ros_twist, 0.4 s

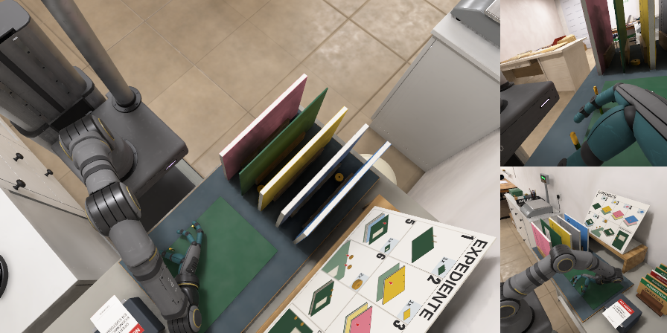R 363 -17 877, -88 2 -48, 2 100 0, 79, tips 13 -15 102, 18 54 105, 3 100 103. Base. Camera 574 48 1833, -21 21 -95, 72 69 0

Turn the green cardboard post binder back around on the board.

twist: {linear: {x: 0.000, y: 0.000, z: 0.000}, angular: {x: 0.00, y: 0.00, z: 0.00}}
gripper: {position: 0.055}
thumb: {thumb_x: 0.001, thumb_y: 0.038, thumb_z: 0.009}
index: {index_x: 0.000, index_y: -0.020, index_z: 0.000}
middle: {middle_x: 0.000, middle_y: -0.026, middle_z: 0.004}
cmd_vel: {linear: {x: 0.000, y: 0.000}, angular: {z: 0.000}}
